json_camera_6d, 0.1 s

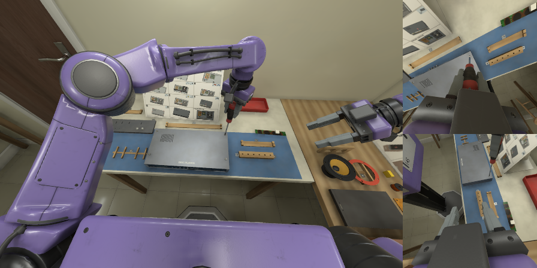R 344 2 401, -70 36 61, 7 -82 57, 55. L 119 -88 525, 0 56 83, 77 53 -36, 30. Base. Head 2 55. Camera 590, 0 -57 -82
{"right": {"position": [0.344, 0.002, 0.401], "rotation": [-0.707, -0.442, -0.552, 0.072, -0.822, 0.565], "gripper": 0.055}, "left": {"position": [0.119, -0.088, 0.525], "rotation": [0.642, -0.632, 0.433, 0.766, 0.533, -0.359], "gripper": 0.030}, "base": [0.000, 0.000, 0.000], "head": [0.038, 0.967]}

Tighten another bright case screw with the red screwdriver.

{"right": {"position": [0.344, 0.001, 0.402], "rotation": [-0.707, -0.442, -0.552, 0.072, -0.822, 0.566], "gripper": 0.055}, "left": {"position": [0.119, -0.086, 0.526], "rotation": [0.992, -0.100, 0.071, 0.123, 0.816, -0.564], "gripper": 0.021}, "base": [0.000, 0.000, 0.000], "head": [0.038, 0.967]}
